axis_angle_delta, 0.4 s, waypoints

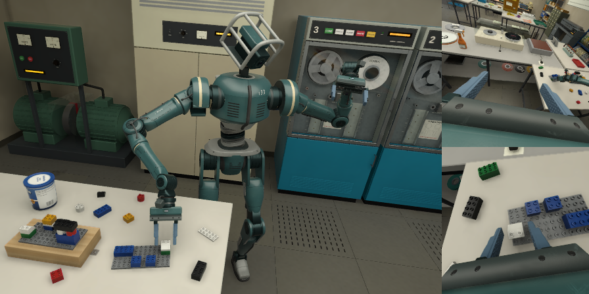R 549 -378 50, 61 -4 -79, -7 -100 0, 52. L 331 356 513, 80 -42 -43, -45 -89 3, 110. Base. Camera 1333 -388 818, -87 20 -44, 19 98 7

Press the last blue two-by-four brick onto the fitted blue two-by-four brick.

right position: -3.9 -4.3 5.0; rotation: -0.01 0.00 1.00 7.3
left position: 0.0 0.0 -0.1
base: 0.0 0.0 0.0
